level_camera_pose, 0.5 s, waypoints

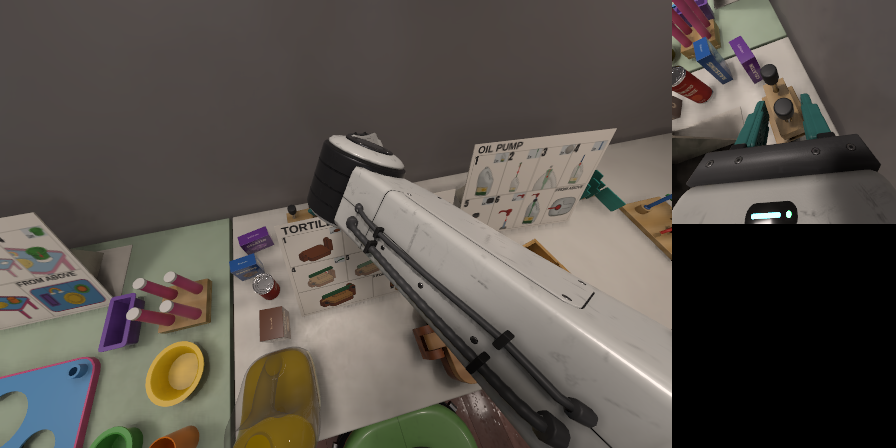R -67 568 390, -82 57 -2, -3 0 100, 46. Base. Camera 679, 0 87 49, 100 0 0
R483642348418557498497500600046 B500500500

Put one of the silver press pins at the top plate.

R482642347418557499499500600006
